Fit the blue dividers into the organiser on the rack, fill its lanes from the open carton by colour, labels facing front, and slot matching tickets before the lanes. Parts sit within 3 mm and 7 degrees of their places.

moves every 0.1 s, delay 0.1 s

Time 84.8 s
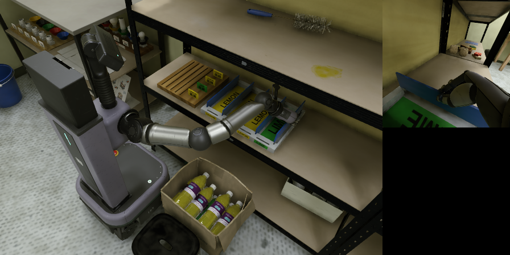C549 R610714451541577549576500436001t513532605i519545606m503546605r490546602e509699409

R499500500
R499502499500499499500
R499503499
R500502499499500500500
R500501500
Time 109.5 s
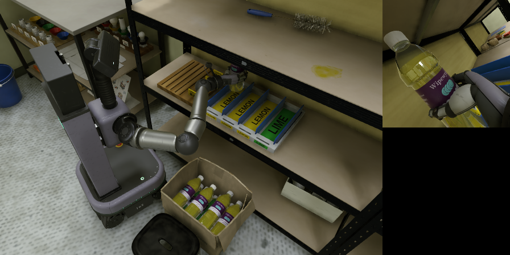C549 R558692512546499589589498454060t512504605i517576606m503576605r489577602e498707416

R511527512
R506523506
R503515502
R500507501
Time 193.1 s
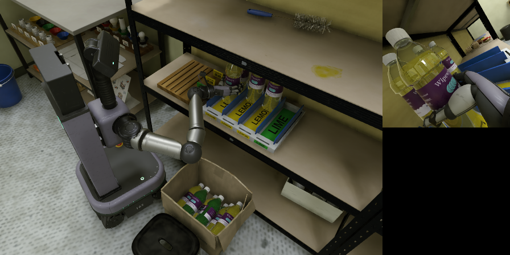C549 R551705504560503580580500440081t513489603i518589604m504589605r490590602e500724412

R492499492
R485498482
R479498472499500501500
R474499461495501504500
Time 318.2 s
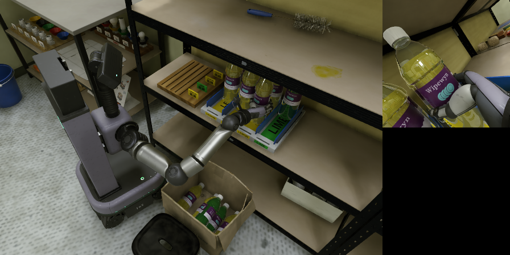C549 R577700466528505596596501472057t511506605i517575605m503576605r489577602e487732394

R510496512500489500500
R510496512500489499500t506527496
R510499513500489499500
R512503515500489499500
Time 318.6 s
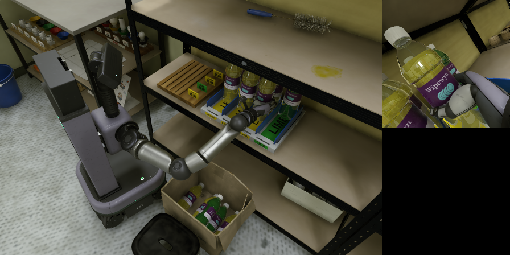C549 R581700470516505599599501484057t512506605i517575605m503576605r489577602e491730399

R511505513500491499500t506526497i500483500m500494500
R508503509t505524498i500484500
Rt505523498i500485500
R499497501t505524497i500484499
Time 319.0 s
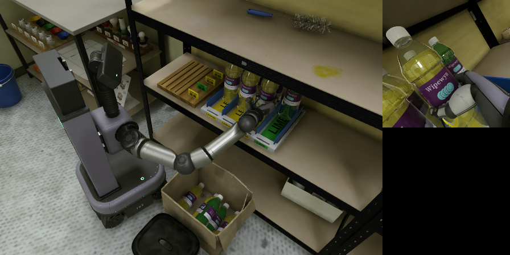C549 R584702474507505600600500493057t513506605i516575606m503576605r488577602e495730404

R498497500500500500500t505527496i501483499
Rt505528496i501482499m501493499
Rr501494500
R499501502t504526497i501483500
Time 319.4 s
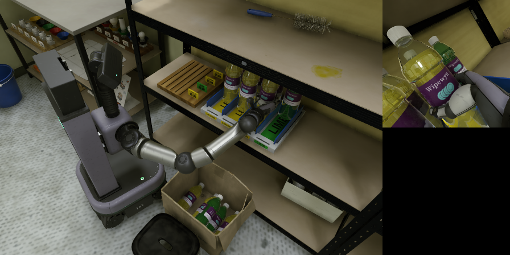C549 R584702474506504600600500494057t513506605i516575605m503576605r488576602e495730404

R500505504500500499500t504525498m500494500
R500508504t503524498i500484500m500495500r501495500
R499509503501500499500t502518499i500488500m500496500r500496500
Rt501507500i500496500m500499500r500499500
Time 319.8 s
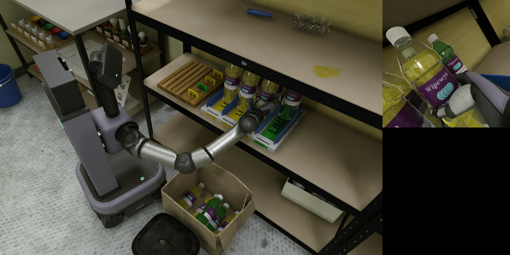C549 R585705475506504600600500494058t512505605i516575606m503576605r489576602e495731404

R498500500t501500500i500501500m500501500r500501500
Rt501499500i500502500m500502500r500502500
Rt502498500i500503500m500503500r500503500
Rt502497500i501503500m501504500r500504500
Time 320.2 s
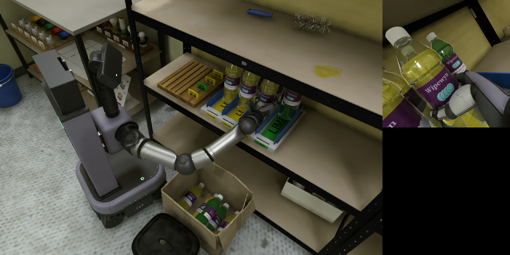C549 R585706475506503600600499494064t512502604i516578605m503578606r488579602e495732404

Rt502488499i501507500m501511500r501510500
Rt501485497i502508499r501508500
Rt500490498i502508498r501507500
Rt499497499i501505498
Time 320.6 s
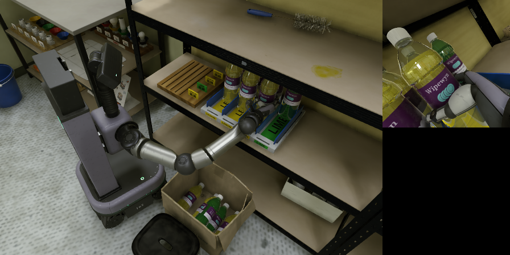C549 R584705475506503600600499494081t514490603i517587605m503589606r489588602e495732404

Ri500502500
hold
hold
Ri500499501
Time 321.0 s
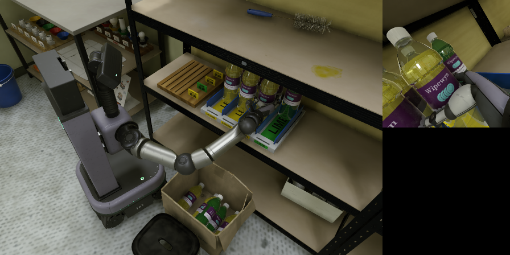C549 R584705475506503600600499494081t512489603i518591604m503590606r489590602e495732404

R498499500
hold
hold
R499499501
R499499501
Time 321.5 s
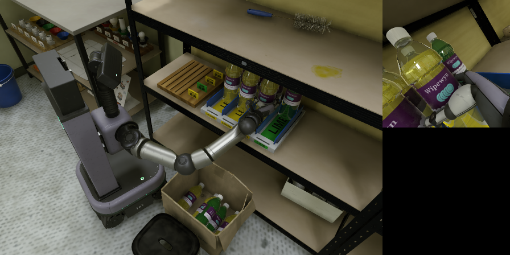C549 R584705475506503600600499494081t512489603i518589604m503590606r489590602e494732403

hold
hold
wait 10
R499499496
R498499489
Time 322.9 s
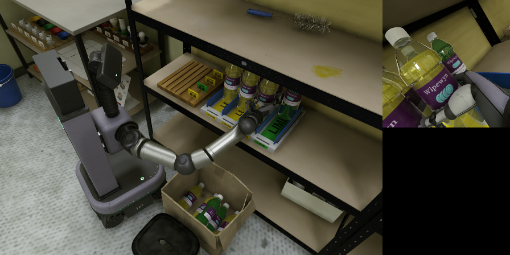C549 R584705475506503600600499494081t512489603i518588605m503590606r489590602e494732403

R497498476
R494499463499500500500
R484501452495501500500
R473505447491503501500
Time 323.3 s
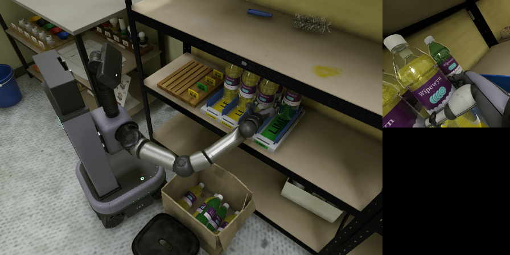C549 R584705469507504600600500493081t512489603i518588605m503590606r489590602e493733401

R462508444488505501500
R456512444486506502500
R453516445484506503500
R452521448484506505500
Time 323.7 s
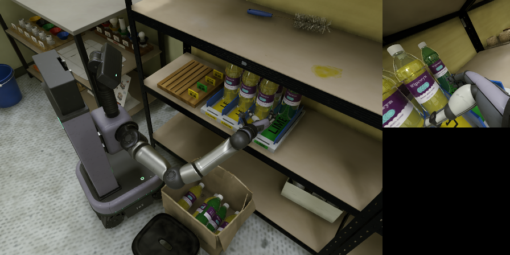C549 R572709449512517598599500488081t512489603i518588605m503590606r489590602e479739385

R452527451483505508500e458522472
R452532455483505511500e458518476
R453538459483504514500
R455542463483503516500
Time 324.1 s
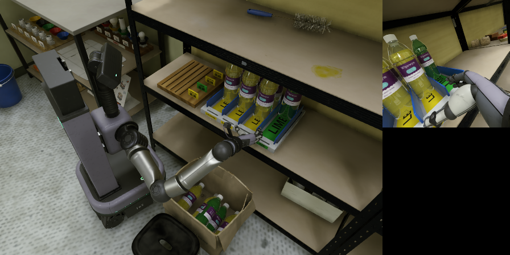C549 R559717435515533593598504482081t512489603i518588605m504590606r489590602e469744379

R457546467483503518500
R459548471482502519500
R461549474482502519500
R464549478482502519500
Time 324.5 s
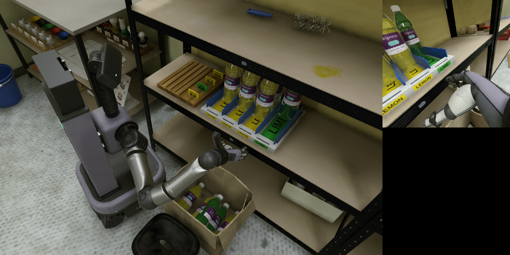C549 R543734422510554583595520475081t512489603i518588605m504590606r489590602e455749373

R466550481481502519500e476498494
R468549483481502519500
R469549485481501519500
R471548486481501519500
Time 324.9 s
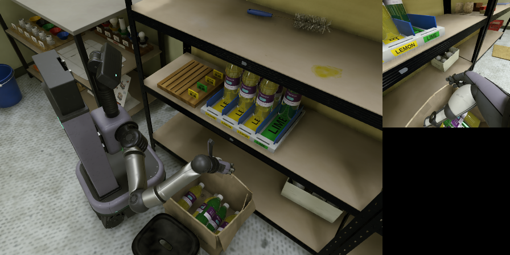C549 R531750415499571571588534467081t512489603i518588605m504590606r489590602e447749372

R472548488481501519500
R472548489481502519500
R472549489481502519500
R473548489481501518500e492486498
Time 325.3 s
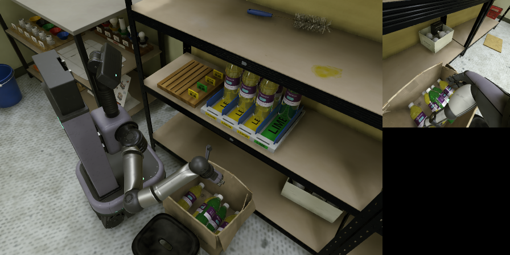C549 R523765411486581557581543459081t512489603i518588605m504590606r489590602e444748371

R476542490483501516500e493488498
R481533492487501512500
R488520495492501508500
R494510498496500504500
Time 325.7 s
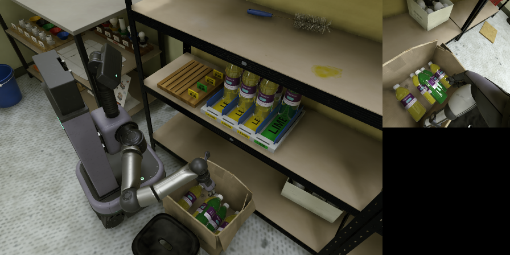C549 R515779407471586541572548450081t512489603i518588605m504590606r489590602e442744370

hold
hold
hold
hold
R500499500
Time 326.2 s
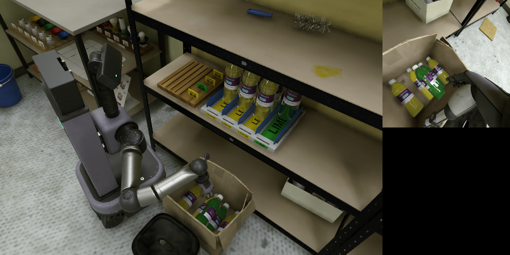C549 R513782406468587538570549448081t512489603i518588605m504590606r489590602e442744370

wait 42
R502510500499500499500t500504502i500497501m500496500r500496500
R503522500497500499500
R505539499496500498500r500496500
R507552499494500498500
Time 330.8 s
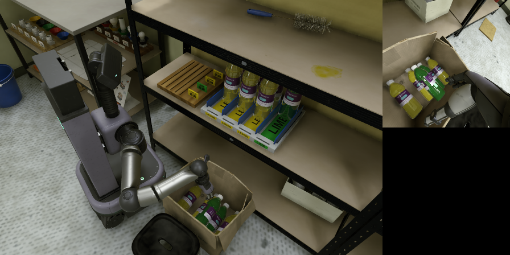C549 R514787406469588537570547447080t513493604i518585606m504586606r489586602e442744370

R508561499494500497500
R508564498493500497500
R508565498493500497500
R508566498493500497500
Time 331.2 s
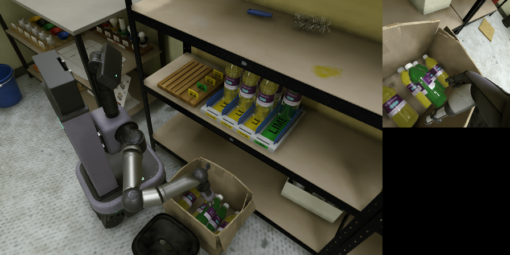C549 R517807405471591530572541444079t513493604i518585606m504586606r489585602e445744371

R508566498493500497500
R508565497493500496500
R508564497493500496500
R508562497493500496500
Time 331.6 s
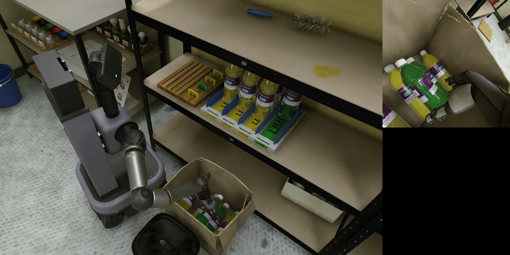C549 R520829404474594523573535441079t513493604i518585606m504586606r489585602e455745373

R506552498493500496500
R505540498494499497500
R503524498
hold
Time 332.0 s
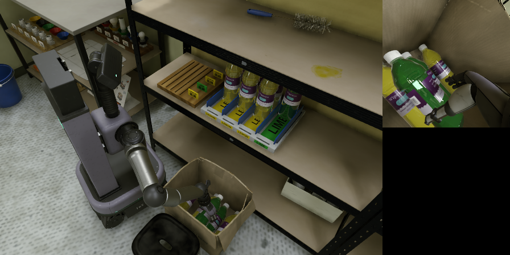C549 R521843403477596517574529439079t513493604i518585606m504586606r489585602e464746376

R501503500499500499500
R500500500
hold
hold
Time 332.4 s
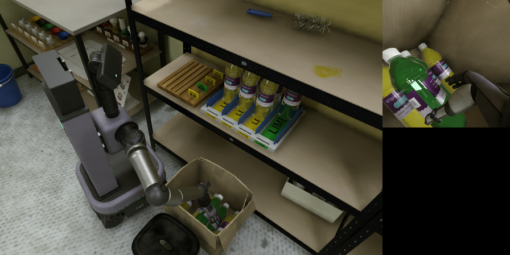C549 R522845403478596516574527439079t513493604i518585606m504586606r489585602e466746377

R497510502
R495520503
R494526504
R494526504
R494524504
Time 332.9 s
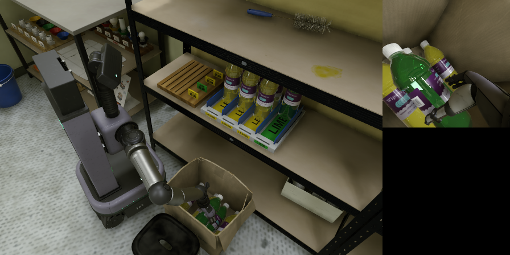C549 R521850404478596516574527439079t513493604i518585606m504586606r489585602e470747379

R495521504t500504500i500499500m500497500r500497500
R496514502t500512500i500491500m500489500r500489500
R498508502i500493500m500489500r500489500
Rt500501501i500502500m500502500r500499500
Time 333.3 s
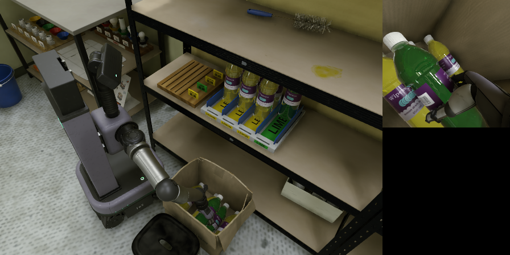C549 R519857405478596516574527439068t513499605i518581606m504580606r489580602e477748384

Rt500512502i500500501m500502500
Rt501526501i500491502m500498500r501500500
Rt501532499i499484503m500493500r500496500
Ri499483502r500494500
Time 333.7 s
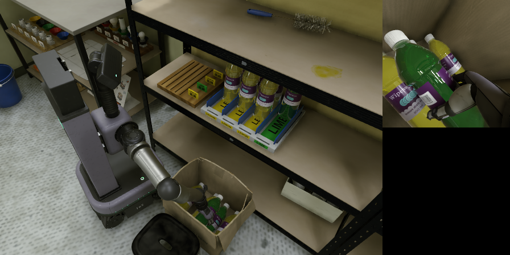C549 R519858405478596516574527439067t513502606i518582606m504580606r490581602e477748384

R500498500t502529497i499482502m500492500r500494500
R501489501r500493500
R503476503501501499500
R505457504503503498500e464495477
